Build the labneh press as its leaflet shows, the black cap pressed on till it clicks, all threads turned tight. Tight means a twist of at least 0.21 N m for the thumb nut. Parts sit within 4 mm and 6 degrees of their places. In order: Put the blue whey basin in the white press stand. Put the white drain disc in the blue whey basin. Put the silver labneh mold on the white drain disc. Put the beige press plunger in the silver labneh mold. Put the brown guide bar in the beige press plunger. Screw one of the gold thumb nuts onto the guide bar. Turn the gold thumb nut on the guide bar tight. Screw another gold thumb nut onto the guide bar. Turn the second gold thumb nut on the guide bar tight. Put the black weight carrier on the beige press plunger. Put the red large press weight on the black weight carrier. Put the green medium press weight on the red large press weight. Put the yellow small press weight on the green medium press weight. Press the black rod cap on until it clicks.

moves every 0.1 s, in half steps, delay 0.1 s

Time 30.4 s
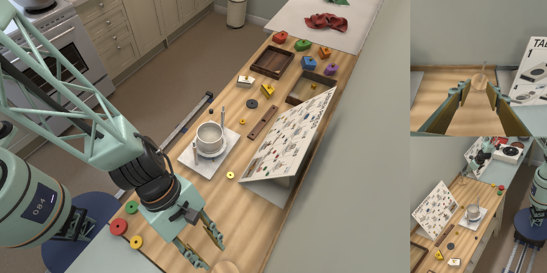C556 R499665264541583462431500427050e421485300

R501506496
hold
hold
R509516492
R518534485
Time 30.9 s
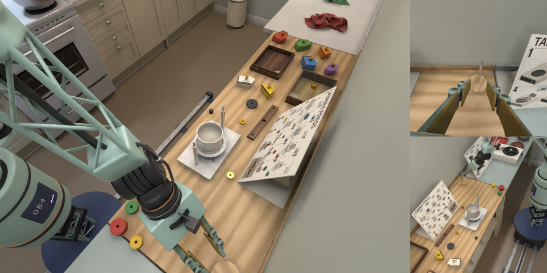C556 R499666263541582461431500427050e423487300

R526552475
R528558473
R528554473
R525546478
R518532485
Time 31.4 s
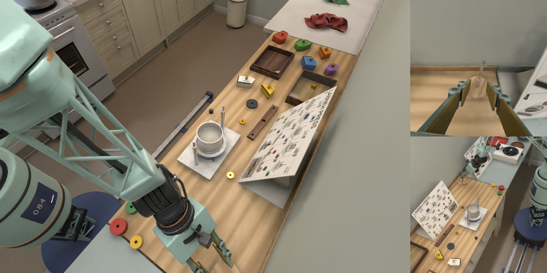C556 R506681256540583461431500428050e435500294

R511524490
R507510495
R502502498
hold
R500500500500498500460
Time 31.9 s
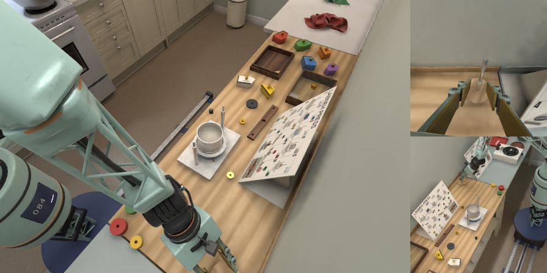C556 R509685254541583461431500427050e437503293

R502500500500498500460
R500500500500500500460
R500500500500500500466
hold
hold
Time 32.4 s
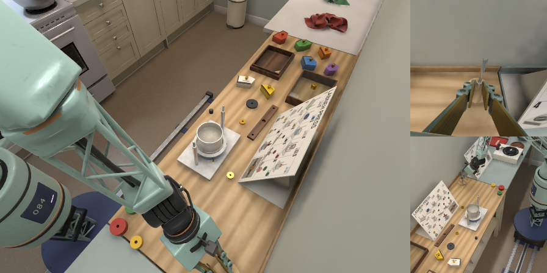C556 R509685254541583462432500427015e437503292

hold
hold
R501480504
R504460514
R509450541500498500500
R517454566500494500500
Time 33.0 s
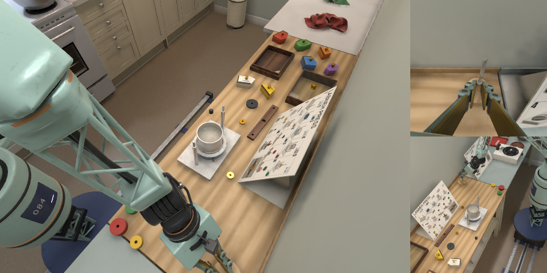C556 R509679257542582462432500426015e433497296

R520456584498490500500
R521456592498488500500
R519460594500486500500
R515462595502486500500
R511462595502486500500
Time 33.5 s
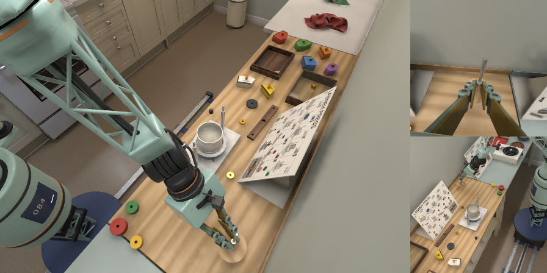C556 R514667281545582465440499420015e427490312

R509464596502484500500
R506466598502484502500
R502466599502484500500
R497466598502486500500
R493468596502486500500
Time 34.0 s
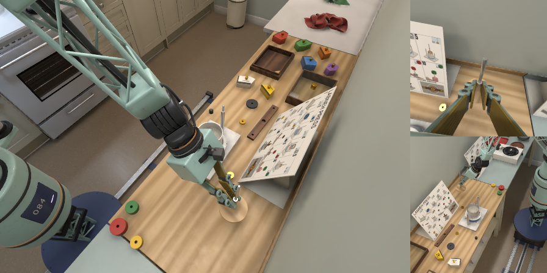C556 R515658308549582471451499413015e418483326

R489470597502484502500
R485470598502484500500
R481472598502486500500
R477474597502486502500
R471476596502484502500
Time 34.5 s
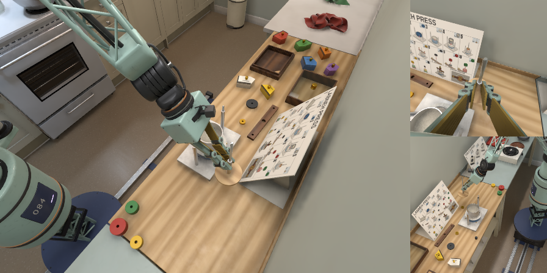C556 R511650335553582478463499407015e408478339

R469478596502484500500
R467482595502486500500
R464486593502486502500
R462492591502490502500
R463498585502494502500
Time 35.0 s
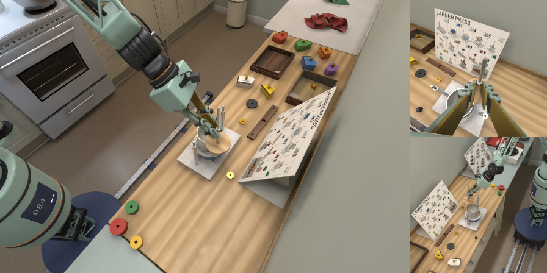C556 R502644361555582485475499403015e398474350

R474512563
R483522535
R494516515
hold
hold
